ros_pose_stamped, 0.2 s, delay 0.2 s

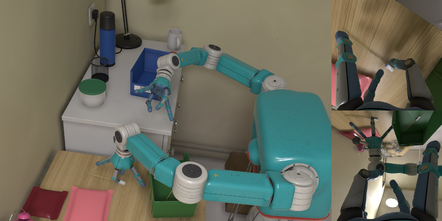R 534 -28 252, 12 92 -39, -70 35 62, 24, tips 0 -19 123, 95 0 110, 0 19 123, -95 0 110. L 626 117 29, 11 -2 -99, -29 -96 -1, 24, tips 0 19 123, 93 0 111, 0 -19 123, -96 0 108. Camera 439 1081 1068, 4 -80 -59, -99 -11 9
right_pose: {position: {x: 0.5336, y: -0.0275, z: 0.2516}, orientation: {x: -0.289, y: 0.780, z: 0.492, w: 0.256}}
right_gripper: {position: 0.0239}
right_thumb: {thumb_x: 0.0000, thumb_y: -0.0186, thumb_z: 0.1231}
right_index: {index_x: 0.0946, index_y: 0.0000, index_z: 0.1100}
right_middle: {middle_x: 0.0000, middle_y: 0.0187, middle_z: 0.1231}
right_ring: {ring_x: -0.0946, ring_y: 0.0000, ring_z: 0.1100}
left_pose: {position: {x: 0.6263, y: 0.1171, z: 0.0290}, orientation: {x: 0.988, y: -0.145, z: 0.058, w: 0.003}}
left_gripper: {position: 0.0242}
left_thumb: {thumb_x: 0.0000, thumb_y: 0.0186, thumb_z: 0.1230}
left_index: {index_x: 0.0932, index_y: 0.0000, index_z: 0.1113}
left_middle: {middle_x: 0.0000, middle_y: -0.0189, middle_z: 0.1231}
left_ring: {ring_x: -0.0965, ring_y: 0.0000, ring_z: 0.1084}

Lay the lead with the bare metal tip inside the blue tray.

right_pose: {position: {x: 0.5337, y: -0.0275, z: 0.2515}, orientation: {x: -0.289, y: 0.781, z: 0.492, w: 0.256}}
right_index: {index_x: 0.0962, index_y: 0.0000, index_z: 0.1085}
right_middle: {middle_x: 0.0000, middle_y: 0.0188, middle_z: 0.1230}
right_ring: {ring_x: -0.0962, ring_y: 0.0000, ring_z: 0.1085}
left_pose: {position: {x: 0.6250, y: 0.1160, z: 0.0276}, orientation: {x: 0.988, y: -0.146, z: 0.054, w: 0.001}}
left_gripper: {position: 0.0244}
left_thumb: {thumb_x: 0.0000, thumb_y: 0.0187, thumb_z: 0.1230}
left_index: {index_x: 0.0959, index_y: 0.0000, index_z: 0.1085}
left_middle: {middle_x: 0.0000, middle_y: -0.0188, middle_z: 0.1231}
left_ring: {ring_x: -0.0961, ring_y: 0.0000, ring_z: 0.1087}
